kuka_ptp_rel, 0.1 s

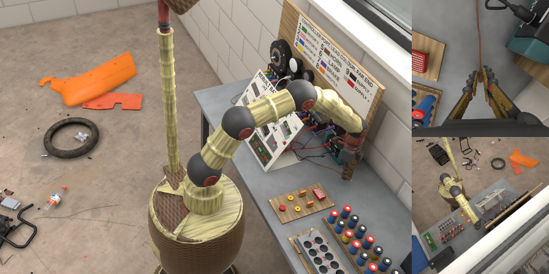R joints 0 32 34 69 -8 42 70, 710 -29 49, 4 -9 -99, 90 44 0, 12. Torso joints 221. Base. Camera -311 -859 1483, 26 64 -72, 93 -37 1

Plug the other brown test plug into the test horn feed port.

PTP_REL {A1 0.01, A2 -2.63, A3 -0.23, A4 1.83, A5 0.58, A6 0.68, A7 -5.23}
GRIP(6.9)
